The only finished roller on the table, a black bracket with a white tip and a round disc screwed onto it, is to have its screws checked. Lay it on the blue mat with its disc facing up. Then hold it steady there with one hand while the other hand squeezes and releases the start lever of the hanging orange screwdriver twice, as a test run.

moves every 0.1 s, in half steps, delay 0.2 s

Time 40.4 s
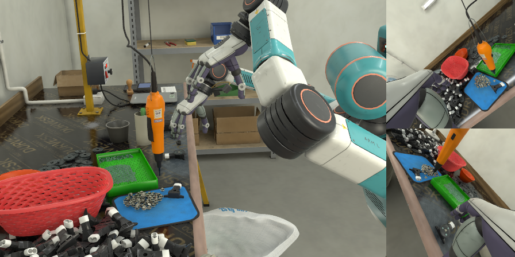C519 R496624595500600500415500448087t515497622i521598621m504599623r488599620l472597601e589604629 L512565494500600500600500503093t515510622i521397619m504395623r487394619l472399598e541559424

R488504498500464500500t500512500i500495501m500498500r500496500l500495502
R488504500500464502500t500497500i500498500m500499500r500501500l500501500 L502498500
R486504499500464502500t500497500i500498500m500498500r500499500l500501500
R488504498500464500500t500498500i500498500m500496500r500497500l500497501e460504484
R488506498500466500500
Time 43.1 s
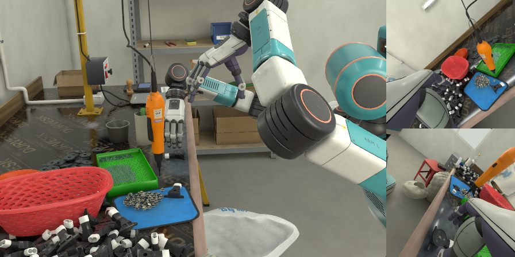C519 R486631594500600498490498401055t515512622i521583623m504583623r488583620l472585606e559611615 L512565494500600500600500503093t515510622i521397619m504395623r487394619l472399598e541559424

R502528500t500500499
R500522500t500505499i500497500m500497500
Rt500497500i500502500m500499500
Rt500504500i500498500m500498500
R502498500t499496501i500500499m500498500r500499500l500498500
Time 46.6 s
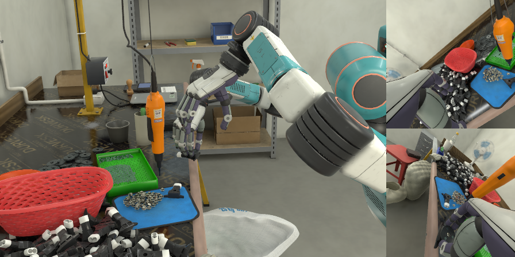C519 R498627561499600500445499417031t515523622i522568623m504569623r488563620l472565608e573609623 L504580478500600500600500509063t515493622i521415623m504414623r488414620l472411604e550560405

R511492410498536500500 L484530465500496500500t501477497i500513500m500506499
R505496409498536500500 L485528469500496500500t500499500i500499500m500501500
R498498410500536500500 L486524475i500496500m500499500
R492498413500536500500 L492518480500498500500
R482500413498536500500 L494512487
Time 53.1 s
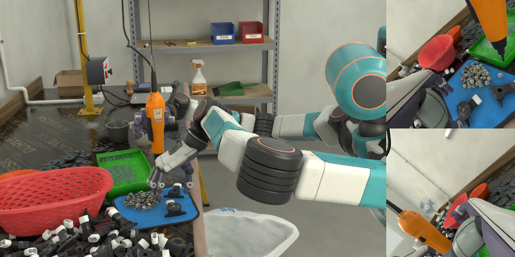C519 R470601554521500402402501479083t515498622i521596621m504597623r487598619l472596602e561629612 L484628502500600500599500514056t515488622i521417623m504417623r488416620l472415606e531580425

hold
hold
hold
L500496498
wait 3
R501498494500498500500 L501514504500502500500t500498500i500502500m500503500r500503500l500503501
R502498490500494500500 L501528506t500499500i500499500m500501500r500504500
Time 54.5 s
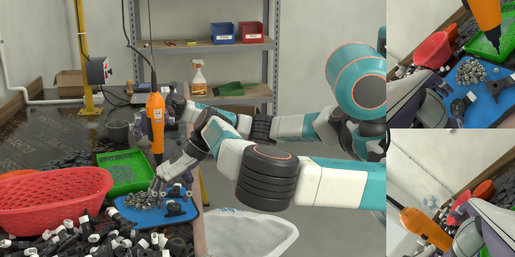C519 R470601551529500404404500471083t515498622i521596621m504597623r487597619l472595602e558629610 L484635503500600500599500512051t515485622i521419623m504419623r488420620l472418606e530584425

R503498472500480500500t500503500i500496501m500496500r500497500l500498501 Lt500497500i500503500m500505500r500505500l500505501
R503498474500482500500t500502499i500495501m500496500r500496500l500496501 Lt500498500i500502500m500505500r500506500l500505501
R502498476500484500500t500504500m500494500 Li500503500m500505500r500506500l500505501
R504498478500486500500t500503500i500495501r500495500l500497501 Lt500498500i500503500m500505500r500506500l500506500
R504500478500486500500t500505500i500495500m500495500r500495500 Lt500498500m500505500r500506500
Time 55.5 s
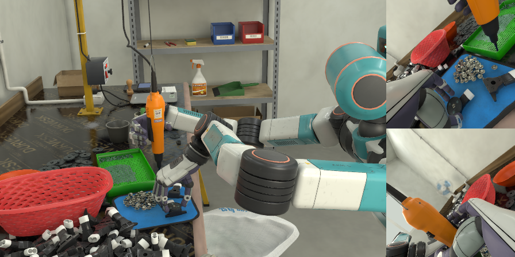C519 R472601539555500416416501445062t515508622i521584623m504586623r488584619l472586605e545628597 L484638503500600500599500512036t515479622i521427623m504430623r488435620l472432608e530586425

Ri500498500l500497501 L502504500i500507500r500506500l500504500
Rt500507499i500495500m500497499 L502504500t501493499i500503499m500503500r500498500l501500500
Rt499500500i500501500m500500499 L502504500t502487498i500504499m500504500
Rt500499500i500502500m500501500 L500504500t502482496i500505498m500505499
Lt502485497i499507499l500499500
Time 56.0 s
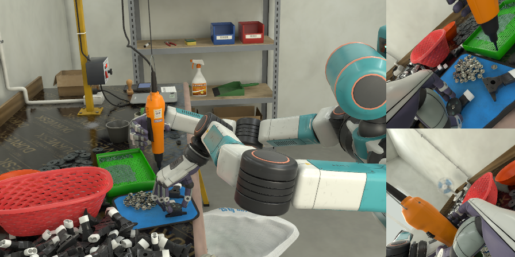C519 R472602538556499417417501444052t515514622i521580623m504582623r488584619l472586605e543628596 L484638503500600500599500512033t515480622i521433623m504431623r488441620l472438608e530586425

Rt500499500 Lt501487497i499509498m500506498
Lt501488497
Rt500502500i500499500m500498500r500498500l500498500
Rt500505500i500496500m500495500r500495500l500495501
Rm500495500l500497501
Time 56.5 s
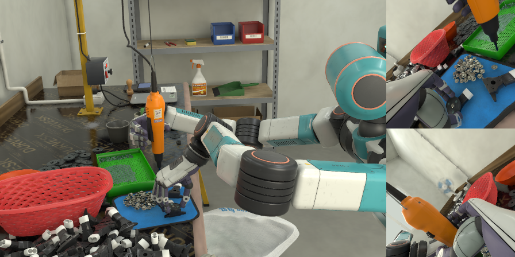C519 R472602538556499417417501444056t515512622i521583623m504583623r488583619l472585606e543628596 L484638503500600500599500512032t516478622i521431623m504430623r488438620l473436608e530586425

Ri500496500m500495500r500495500l500501500
Ri500496500m500495500r500495500l501500500
Ri500496500m500495500r500495500l501497501
Rt500501500i500495500m500495500r500495500
Rt500502500i500494500m500495500r500495500
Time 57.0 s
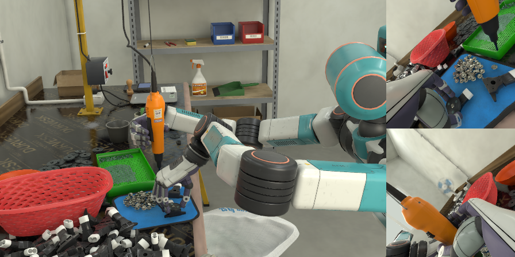C519 R472602538556499417417501444045t515517622i521578623m504576623r488577620l472582606e543628596 L484638503500600500599500512032t516478622i521431623m504430623r488438620l473436608e530586425

Rt500503500i500494500m500495500r500495500l500496501
Rt500499500i500494500m500500499r500495500l500495501
Rt500508498m500498499r500495500l500494501
Rt502524494i499489498m500494498l500492500
Rt504538486i499482495m500489497
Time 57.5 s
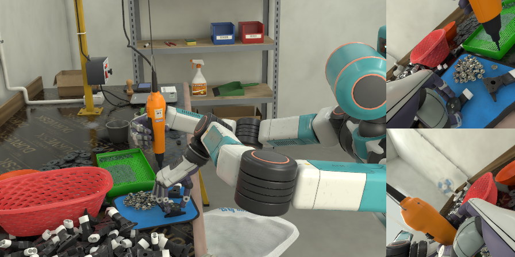C519 R472602538556499417417501444041t515516623i521571623m504572623r488569620l473576607e543628596 L484638503500600500599500512032t516478622i521431623m504430623r488438620l473436608e530586425

Rt504540485i499479495m501489497r500494498
Rt503528491i500484497m501492498r500495499l500499500
Rt500507498i500494499m500498499r500499500l500501500
Rt500497500i500499500m500501500r500501500l500502500
Rt500497500i500501500r500502500l500503500
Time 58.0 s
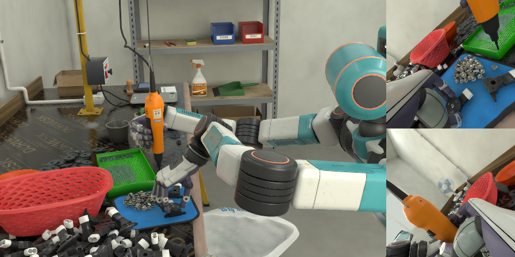C519 R472602538556499417417501444034t516522622i521572623m504571622r487567619l473569608e543628596 L484638503500600500599500512032t516478622i521431623m504430623r488438620l473436608e530586425

Rm500501500r500502500 Lt500488497m501507498
Rt500501500i500501500l500503500
Rt500498500i500503500m500503500r500504500l501501500
Rt500497500i500503500m500503500l501501500
hold
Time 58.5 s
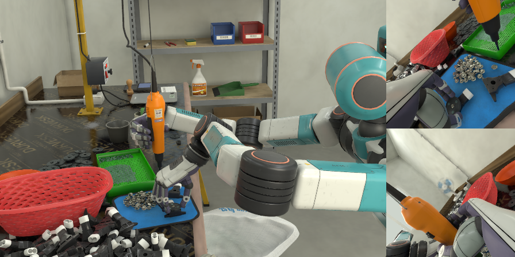C519 R472602538556499417417501444042t515517622i521574623m504574623r487570620l472572608e543628596 L484638503500600500599500512032t515478622i521432623m504431623r488438620l473436608e530586425

Rt499500500i500503500m500502500r500503500l500504500
Ri500495500m500498500r500497500l499497500
Rt500504500i500491500m500495500r500494500l499494500
Rt500505500
Rt500501500i500497499m500495500r500494500l500494500
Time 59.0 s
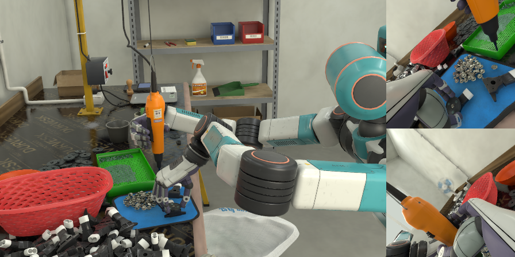C519 R472602538556499417417501444045t515515622i521575623m504576623r487572620l473573608e543628596 L484638503500600500599500512032t515478622i521432623m504431623r488438620l473436608e530586425

Rm500495500r500494500l500494500
Rm500495500r500494500
Rt501511499i500493500m500499500r500498499l500501500
Rt502526494i499485498m500496499r501500499
Rt503540487i499479495m500493497
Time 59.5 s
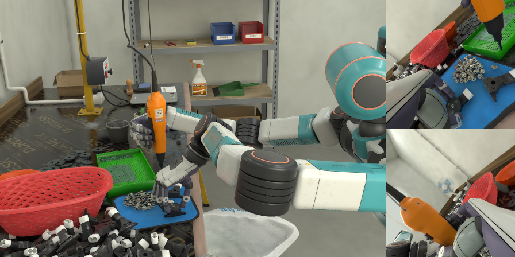C519 R472602538556499417417501444040t515514622i521570623m504569623r487564620l472563608e543628596 L484638503500600500599500512032t515478622i521432623m504431623r488438620l473436608e530586425

Rt504541484i499476493m501490496r501494498
Rt503529490i500482495m501493497r500495499
Rt501508498i500494499m500498499r500498500
Rt500497500i500500501m500501500r500501500
Ri500501500
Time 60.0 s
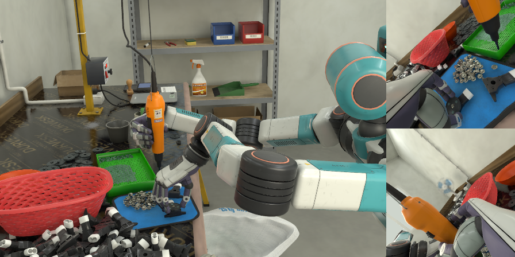C519 R472602538556499417417501444034t515520622i521570623m504569623r487565620l472566608e543628596 L484638503500600500599500512032t515478622i521432623m504431623r488438620l473436608e530586425

Rt500499500m500501500r500501500l500501500
Ri500501500r500501500l500502500
Rt500498500i500502500m500503501r500503500l500504500
Rt500495500i499509499m500508500r500510499l501506500
Rt500491500i499514498m500510500r500515499l500514499
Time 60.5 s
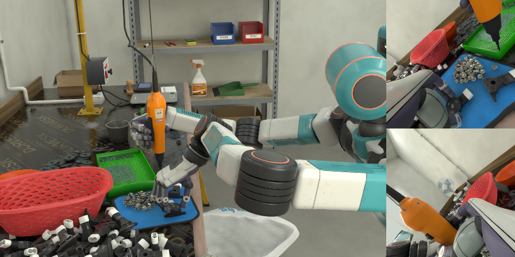C519 R472602538556499417417501444042t515515622i521573624m504572623r487568620l472568608e543628596 L484638503500600500599500512032t515478622i521432623m504431623r488438620l473436608e530586426

Rt500495500i500509499r500513500l500513498
Rt500499500i500503500r500507500l500510498
Rt500503500
Rt500504500
Rt500504500
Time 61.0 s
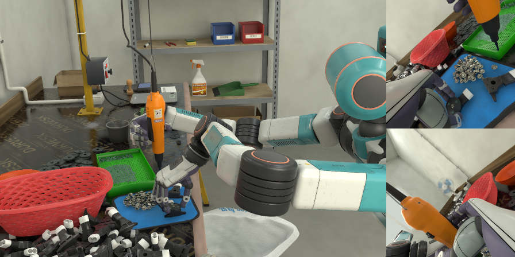C519 R472602538556499417417501444058t515509622i521583623m504582623r487583619l472583606e543628596 L484638503500600500599500512032t515478622i521432623m504431623r488438620l473436608e530586426

hold
hold
Rt500496500i500504500m500504500r500504500l500504499 Lt500492499i500505500m500504499
Rt500493500i500507500m500507500r500507500l500506498 Lt500499500i500501500m500501500
Lt500501500i500499500m500499500
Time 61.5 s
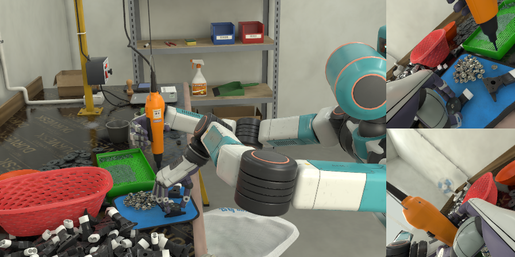C519 R472602538556499417417501444054t515513622i521582623m504582623r487583619l472584606e543628596 L484638503500600500599500512032t515478622i521432623m504431623r488438620l473436608e530586426

Lr500499500l500499500
Lt500501500i500499500m500499500r500498500l500498500
Li500498500m500499500r500497500l500497500
Lt500504500i500494500m500496500r500495500l500495500
Lt500505500i500493499m500494500r500491500l500491500
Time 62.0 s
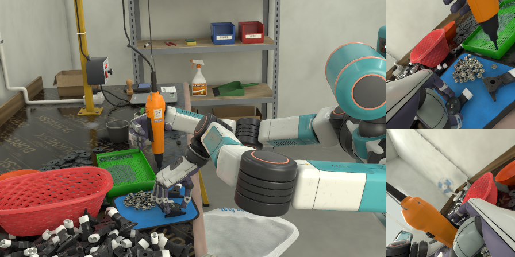C519 R472602538556499417417501444068t515506622i521589623m504589623r487589619l472589604e543628596 L484639503500600500599500512036t515480622i521430624m504429623r488437620l473435608e530586426

Lt500503500r500490500l500489499
Lt500501500r500490500
Lt500499500l500494499
hold
R502498502500502500500t500497500i500502500m500503500r500503500l500503499 L502492500t500501500i500498500m500498500r500497500l500496499
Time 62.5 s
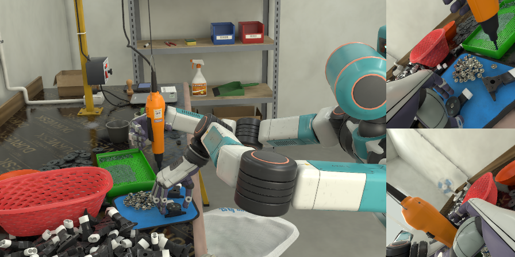C519 R472602538556499417417501444068t515506622i521589623m504589623r487589619l472589604e543628596 L484639503500600500599500512046t515484622i521423623m504423623r488423620l473422607e530587425

R502498513500508500500t500494500i500506499m500506500r500506500l500505498 L502480500t500505500i500495500m500494500r500494500l500494499e504480503
R502498523500516500500t500491500i500509498m500509500r500509500l499507497 L504464499i500495500e506472499
R502498535500522500500t500492500r500508500l499506497e537502541 L509450496
R499500540502526500500m500505500 L520444490t500501500m500499500l500499500
R498498544502530500500 L540446481t500503500i500496500m500497500r500496500l500497499
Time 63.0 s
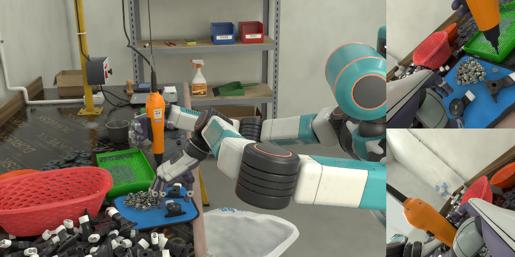C519 R472602541549499413413501451081t515500622i521596621m504596623r487596619l472595602e546629599 L484634503500600500599500512054t515487622i521418623m504418623r488417620l472416606e530583426

R499498547500532500500 L554450471t500507500i500493500m500493500r500493500l500494498
R509496549500530500500 L559456468t500510500i500491500m500491500r500491500l500492497
R524494545500522500500 L556460472m500493500
R544488539500512500500 L547468476t500504500
R553488532 L538474481i500499500
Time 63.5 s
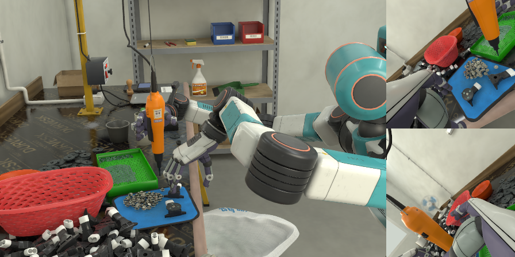C519 R472601554524501403403501476088t515496622i521598621m504599623r487600619l471598601e560629611 L496620497500600500599500512070t515495622i521410623m504410623r488409620l472409604e535576418

R545490523 L527482485
R528494513e521506508 L518488491
Re504510499
hold
hold
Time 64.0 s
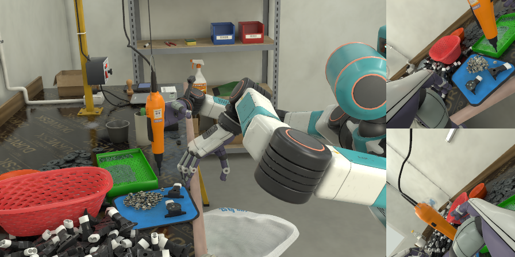C519 R482599560520500402402501480088t515496622i521598621m504599623r487600619l471598601e573628619 L504615493500600500599500512074t515497622i521408622m504408623r488407620l472407603e538573413

hold
hold
hold
hold
R502498500
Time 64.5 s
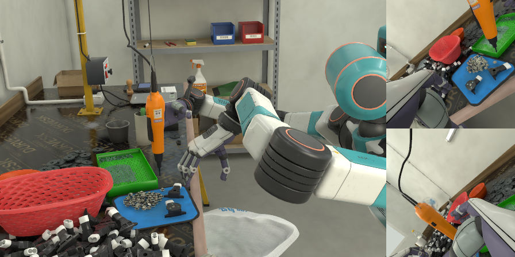C519 R482599560521500402402501479088t515496622i521598621m504599623r487600619l471598601e573629619 L504615493500600500599500512074t515497622i521408622m504408623r488407620l472407603e538573413

hold
hold
hold
hold
hold
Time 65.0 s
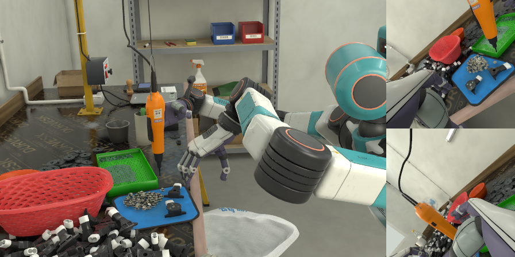C519 R482599560521500402402501479088t515496622i521598621m504599623r487600619l471598601e573629619 L504615493500600500599500512074t515497622i521408622m504408623r488407620l472407603e538573413

done
